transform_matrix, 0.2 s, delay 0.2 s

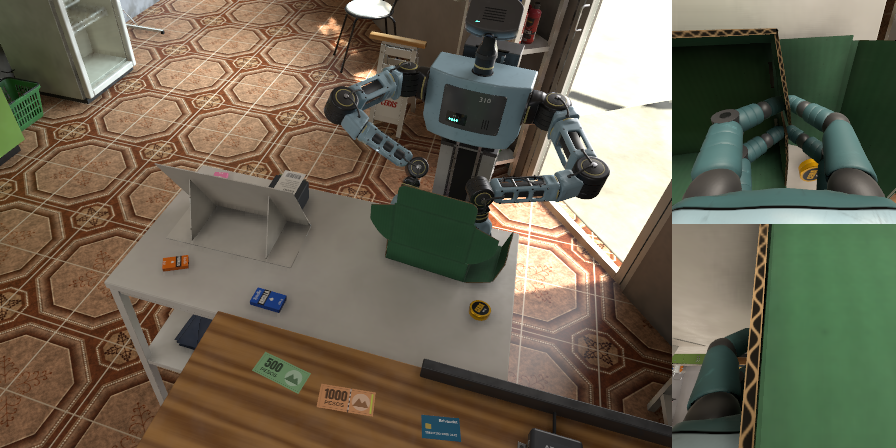R 489 -99 889, 69 -1 -73, -1 100 -2, 6, tips 19 -13 128, 19 9 126, -19 9 127, -19 -12 128. L 465 143 903, 1 13 -99, 3 99 14, 0, tips 18 8 131, 19 -6 126, -19 -6 126, -19 8 127. Base. Camera 1629 185 2022, -67 -29 -68, -41 91 2
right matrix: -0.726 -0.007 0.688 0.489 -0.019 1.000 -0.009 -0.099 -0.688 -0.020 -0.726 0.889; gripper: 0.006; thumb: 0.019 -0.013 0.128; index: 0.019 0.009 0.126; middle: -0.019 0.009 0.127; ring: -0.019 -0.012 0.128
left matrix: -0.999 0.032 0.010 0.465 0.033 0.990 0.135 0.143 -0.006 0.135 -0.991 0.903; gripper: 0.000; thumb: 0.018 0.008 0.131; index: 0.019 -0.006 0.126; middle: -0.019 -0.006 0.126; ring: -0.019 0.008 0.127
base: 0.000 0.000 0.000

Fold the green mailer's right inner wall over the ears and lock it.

right matrix: -0.705 -0.010 0.709 0.494 -0.023 1.000 -0.009 -0.100 -0.709 -0.023 -0.705 0.877; gripper: 0.005; thumb: 0.019 -0.014 0.127; index: 0.019 0.009 0.127; middle: -0.019 0.008 0.126; ring: -0.019 -0.007 0.126
left matrix: -0.999 0.034 0.006 0.467 0.035 0.990 0.134 0.143 -0.002 0.134 -0.991 0.901; thumb: 0.018 -0.007 0.123; index: 0.019 0.010 0.117; middle: -0.019 0.008 0.118; ring: -0.019 -0.007 0.118
